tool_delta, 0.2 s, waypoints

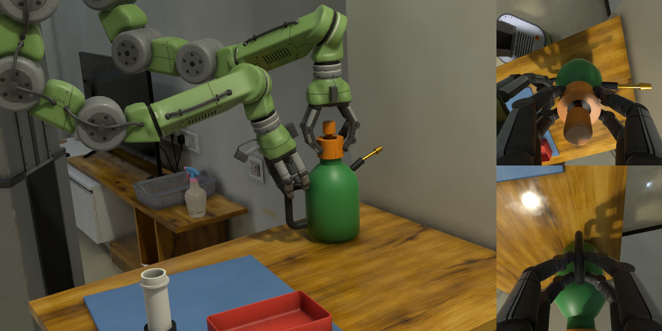R 67 449 1383, 32 94 11, -33 0 94, 10, tips 18 -13 146, 18 13 146, -18 13 146, -18 -13 146. L 151 368 1414, 0 100 0, 98 0 17, 38, tips 19 27 146, 18 -27 146, -18 -28 146, -18 28 146. Base. Camera 580, -2 27 96, 100 8 0

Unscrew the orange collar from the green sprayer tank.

R500500500500501501490t500524487i500467480m500466480r500534480 L499500500499499442485t499476491i500535485m500537484r500463484 B500500500
